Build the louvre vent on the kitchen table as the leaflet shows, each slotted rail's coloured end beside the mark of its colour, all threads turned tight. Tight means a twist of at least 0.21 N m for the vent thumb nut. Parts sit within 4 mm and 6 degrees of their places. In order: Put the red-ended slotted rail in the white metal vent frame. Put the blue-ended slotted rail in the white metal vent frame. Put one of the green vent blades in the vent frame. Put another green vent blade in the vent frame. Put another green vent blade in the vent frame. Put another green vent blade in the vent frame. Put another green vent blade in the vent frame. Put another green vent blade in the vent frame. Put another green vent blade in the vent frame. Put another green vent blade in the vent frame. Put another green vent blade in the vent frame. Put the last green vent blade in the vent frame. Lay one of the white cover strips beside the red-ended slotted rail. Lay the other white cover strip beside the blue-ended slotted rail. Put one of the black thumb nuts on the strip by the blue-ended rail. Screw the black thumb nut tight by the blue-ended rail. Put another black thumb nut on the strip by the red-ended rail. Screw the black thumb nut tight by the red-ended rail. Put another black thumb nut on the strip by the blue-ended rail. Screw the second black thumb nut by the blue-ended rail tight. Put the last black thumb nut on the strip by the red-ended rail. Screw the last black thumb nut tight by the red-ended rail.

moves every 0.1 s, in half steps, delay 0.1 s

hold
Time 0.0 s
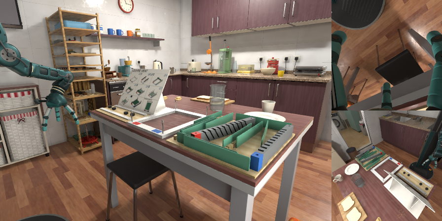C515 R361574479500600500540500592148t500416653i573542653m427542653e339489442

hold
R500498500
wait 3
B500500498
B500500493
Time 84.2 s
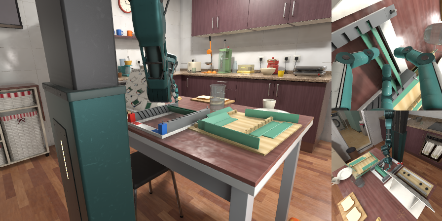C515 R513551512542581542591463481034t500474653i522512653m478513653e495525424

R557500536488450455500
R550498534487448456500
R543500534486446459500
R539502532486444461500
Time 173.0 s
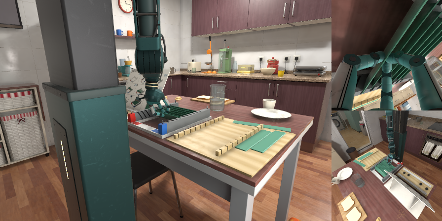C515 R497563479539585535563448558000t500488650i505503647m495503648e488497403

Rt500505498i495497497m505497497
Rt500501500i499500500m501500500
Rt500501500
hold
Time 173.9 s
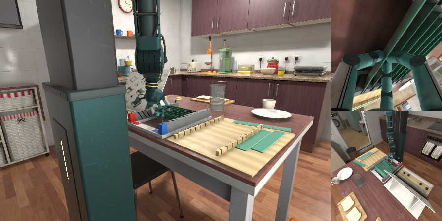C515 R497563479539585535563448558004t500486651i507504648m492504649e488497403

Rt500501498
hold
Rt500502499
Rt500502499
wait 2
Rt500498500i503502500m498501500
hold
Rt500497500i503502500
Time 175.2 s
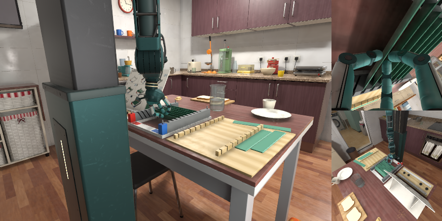C515 R497563479539585535563448558013t500482650i512507648m489507649e488497403

Rt500498501i504503502
Ri503502501
R495492496t500499500
R490480492m499501500
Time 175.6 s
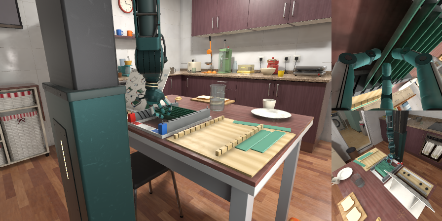C515 R497563479539585535563448558024t500479652i518510652m482510652e488497403

R488456486
R493430486501504502500
R518420488502518503500t500494500i505503500m495503500
R561432490504542509500t500489500i510506500m490506500
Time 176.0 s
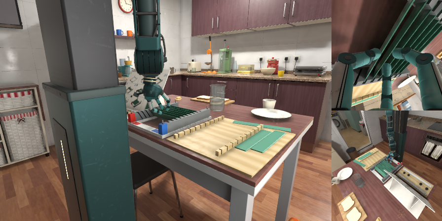C515 R495555476539585535563448558026t500478652i519511652m481511652e488497400

R595448490506560513500t500484500i514508500m486508500
R608456491509566513500t500483500i515509500m485509500
R608458491509564513500
R609458488509562513500
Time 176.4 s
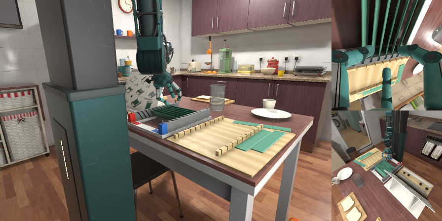C515 R508544474542587526581451534051t500466652i529517652m471517652e491497401

R609458488509560513500
R609458488509558513500
R609458488510556515500
R611458489510556515500
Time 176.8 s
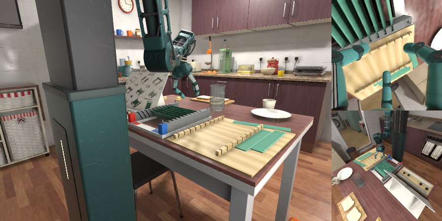C515 R530535472541590513591460493069t500457652i537521652m463521652e498496407

R610458490510554515500
R609458488512552514500
R607458487512550514500
R610458487512548514500
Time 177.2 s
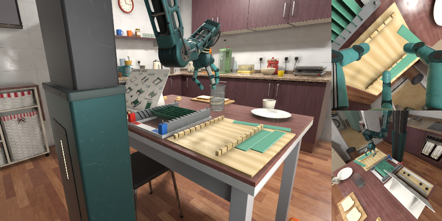C515 R555526469533594505583474451070t500456652i537521652m463522652e510492412

R610458487510544515500
R610458487509540516500
R610458487505536518500
R611458489504532519500
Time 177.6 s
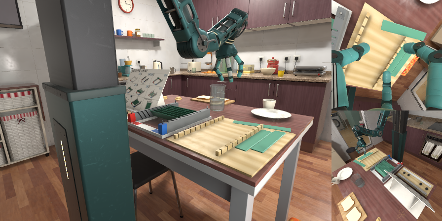C515 R578517466523597502566487426070t500456652i537521652m463522652e527484416

R609458488502528520500
R601460488500522522500
R585468490499516520500
R563476493500510514500
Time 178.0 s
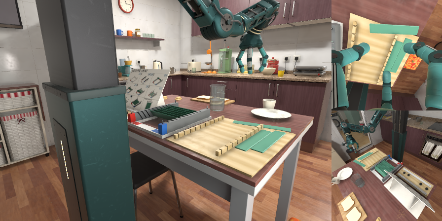C515 R599509464508600500550496414070t500456652i537522652m463522652e547468419

R535486495500506510500
hold
hold
hold
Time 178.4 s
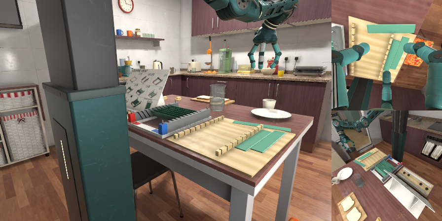C515 R608506463499600500546500411070t500456652i537522652m463522652e557454420

hold
hold
R502506499
R500514500e500516500
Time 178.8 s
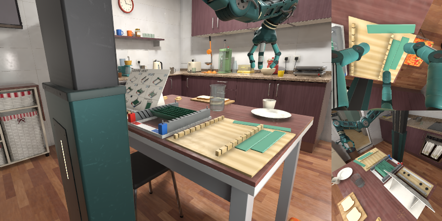C515 R608506463500600500546500411070t500456652i537522652m463522652e556455420

R500524500e500528500
R498534501e500540500
R501542502e500542500
R500552500e499548498
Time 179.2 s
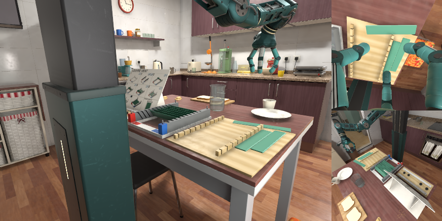C515 R608512463500600500546500411070t500456652i537522652m463522652e557459420

R500558500e499548498
R500554500e499546498
R500548500e500546500
R500544500e500548500
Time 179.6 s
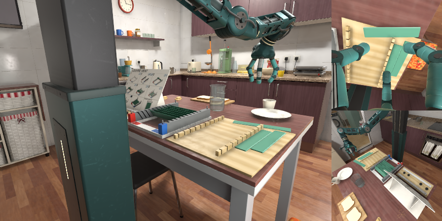C515 R608523463500600500546500411070t500456652i537522652m463522652e556469420

R500548500e499548498
R500546500e499546498
R500546500e500546500
R500544500e500548500
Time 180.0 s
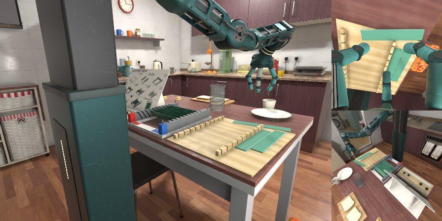C515 R608532463500600500546500411070t500456652i537522652m463522652e556479420

R500546500e500548500
R500546500e500548500
R500550500e500548500
R500548500e499548498
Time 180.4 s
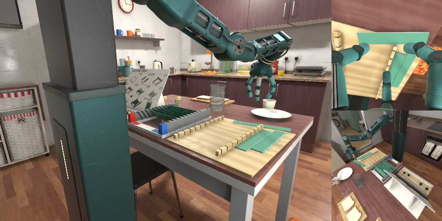C515 R608542463500600500546500411070t500456652i537522652m463522652e556488420

R500546500e500548500
R500548500e500548500
R500548500e500548500
R500546500e500548500
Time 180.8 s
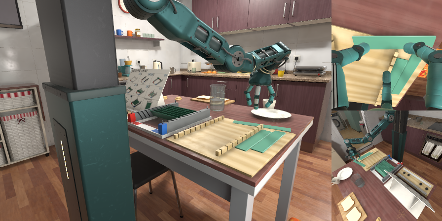C515 R608552463500600500546500411070t500456652i537522652m463522652e556498420

R500546500e500548500
R500546500e500548500
R500540500e500548500
R500528500e500540500
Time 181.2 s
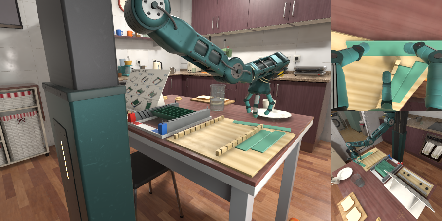C515 R608561463500600500546500411070t500456652i537522652m463522652e556508420

R500518500e500524500
hold
hold
hold
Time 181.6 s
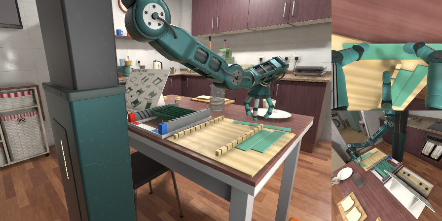C515 R608564463500600500546500411070t500456652i537522652m463522652e557514420

hold
R500512500
R500522500
R499532498
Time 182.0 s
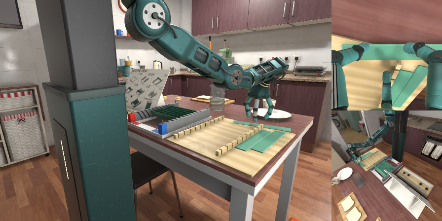C515 R608565463500600500546500411070t500456652i537522652m463522652e557513420

R500536500502500499500
R500530500
R500520500
hold
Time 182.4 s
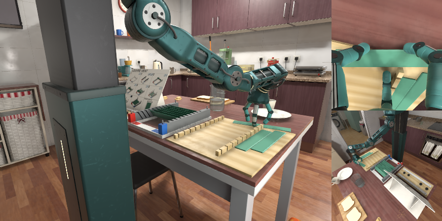C515 R608572463500600500546500411070t500456652i537522652m463522652e556514420

R500504500
Rt500503500i498499500m502499500
Rt500505500i496498500m504498500
hold
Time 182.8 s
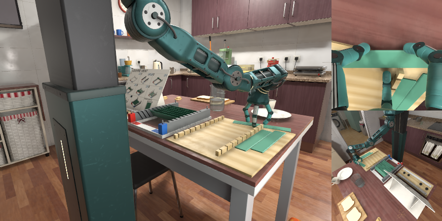C515 R608572463500600500546500411068t500458652i537521652m463521652e556514420

Rt500505500i496498500
Ri497498500m504498500
hold
Rt500503500i497498500
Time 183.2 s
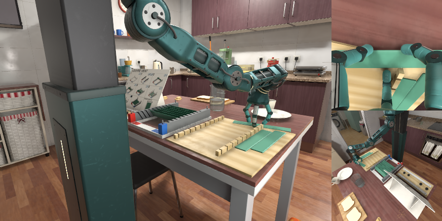C515 R608572463500600500546500411059t500463652i533519652m466520652e556514420

Rt500506498i492496498m507496498
Rt500510497i488493496m512493497
Rt500509498
R499502498
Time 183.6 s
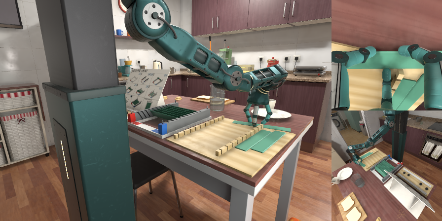C515 R608573463500600500546500411047t500470651i528516651m471517651e556514420

Rt500505499i491495497m509495498
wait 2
R499496498
R499488498
R499480498
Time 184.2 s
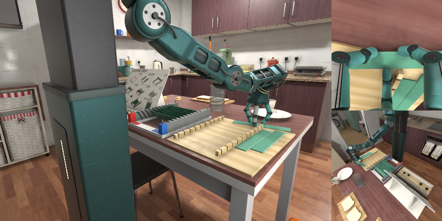C515 R608572463500600500546500411045t500472651i527516651m471517651e556514420

R498474497
R498474497
R499476498
hold
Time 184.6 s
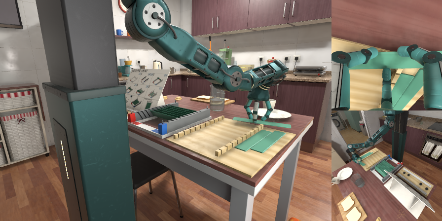C515 R608568463500600500546500411044t500473650i526515651m471517652e556515419

hold
R500498500i493496498
hold
hold
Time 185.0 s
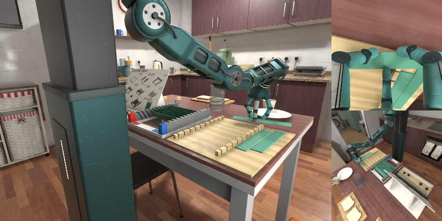C515 R608566463500600500546500411044t500473650i526515651m470517652e556514420

hold
R500494500
R500484500e501482502
R500470500e501466502
R500458500e501454502
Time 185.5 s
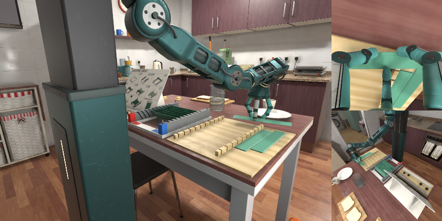C515 R608565463500600500546500411044t500473650i525515651m470517652e556513420

R500448500e501454502
R500444500e501454502
R500448500e501454502
R498454501e500454500
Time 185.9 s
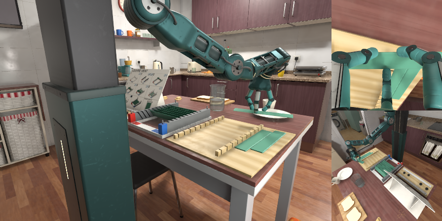C515 R608555463500600500546500411044t500473650i525515651m470517652e556504420

R498456501e498454501
R500452500e500452500
R499452498e500452500
R500452500e500452500
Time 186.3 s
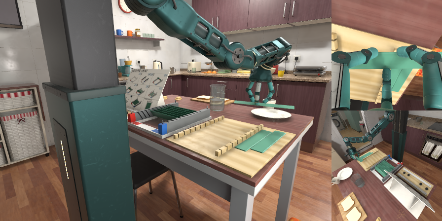C515 R608545463500600500546500411044t500473650i525515651m470517652e556495420

R500452500e500454500
R500454500e501454502
R500454500e500454500
R500456500e500454500
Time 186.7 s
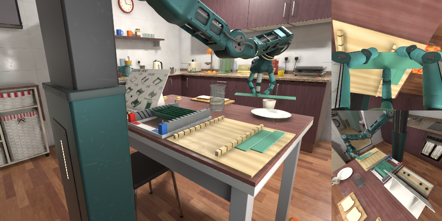C515 R608535463500600500546500411044t500473650i525515651m470517652e556485420

R500456500e500454500
R500454500e500454500
R500460500e498456501
R499472498e498462501
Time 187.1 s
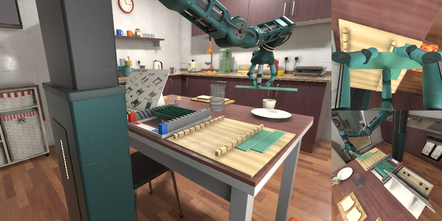C515 R608526463500600500546500411044t500473650i525515651m470517652e556476420

R499486498
hold
hold
hold
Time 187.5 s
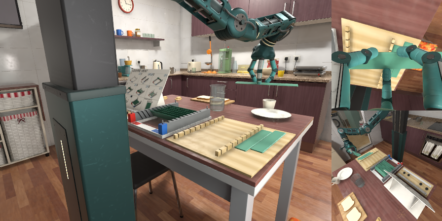C515 R608523463500600500546500411044t500473650i525515651m470517652e556471419

hold
R497498502
R484500501
R466506504
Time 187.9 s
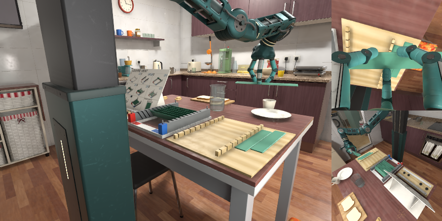C515 R608522463500600500546500411044t500473650i525515651m470517652e556471420

R440514505498502501500
R415518507498506501500
R396522508500506500500
R390522510500506500500
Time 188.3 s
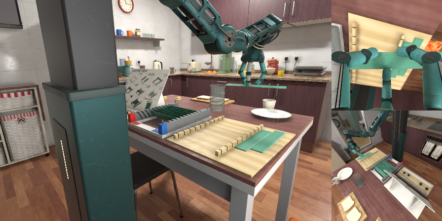C515 R594525464500600500544500410044t500473650i525515651m470517652e548482419

R389524508500506500500
R390524510498506501500
R389524508498506501500
R389522511500506500500
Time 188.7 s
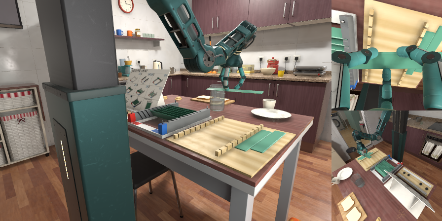C515 R571530466500600500540500408044t500473650i525515651m470517652e530498416

R390524510500506500500
R390524510501506502500
R388524510499506503500
R389524508498506501500
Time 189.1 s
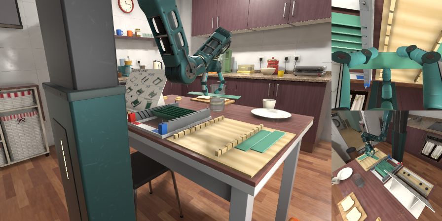C515 R549535468501600500536500407044t500473650i525515651m470517652e514506411

R389524508500506500500
R390524510500506500500
R390524510501506502500
R390522510501506502500
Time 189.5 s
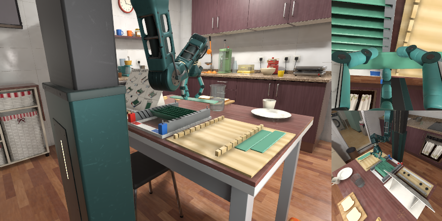C515 R526540469501600499532499405044t500473650i525515651m470517652e500511404

R389522508501506502500
R389524508500506500500
R388524510500506500500
R390524510
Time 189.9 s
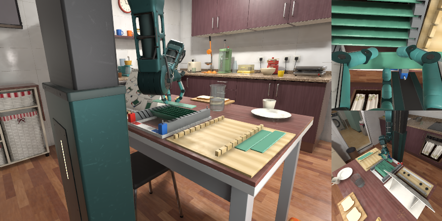C515 R503545471501600499528499404044t500473650i525515651m470517652e492513397

R402530509501504502500
R415538507501504502500
R446540503501504502500
R477536501
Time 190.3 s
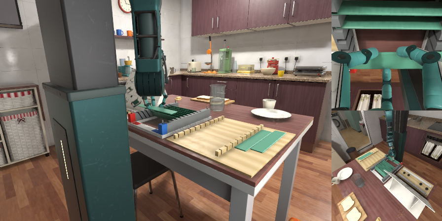C515 R486551473501600499525499403044t500473650i525515651m470517652e489513393

R496524501
hold
hold
hold
R502504499498500501500t500508497i485492494m517490493
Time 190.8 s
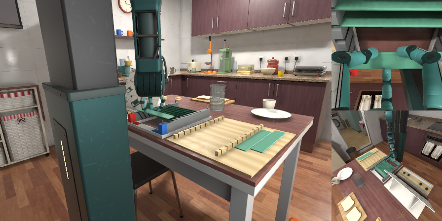C515 R483556473500600500524500403044t500473650i525515651m470517652e489513392

R503508501497500502500t500517493i476486488m527484487
R506512501496500505500t500518492i474485486m529483485
R506512501496500505500
R506512501495502503500t500511495m532482484
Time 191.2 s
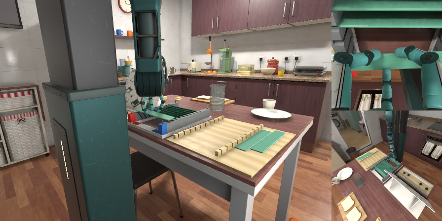C515 R483557473498600498524499403037t500480648i521512650m469518653e489513392

R503510501497502502500t500508496i480489489m531482484
Rt500496501i496498497m513492493
R500504500t500478507i519511508m483510509
Rt500471508i530518510m471517511
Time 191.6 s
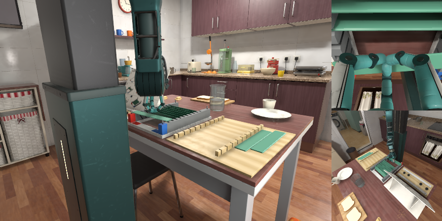C515 R484559473496600496523497403001t500489644i506503642m493504641e489513393

Rt500474506i528516509m472516509
Rt500485502m481511504
R499502498498500501500m486508502
Ri503502500m489507502
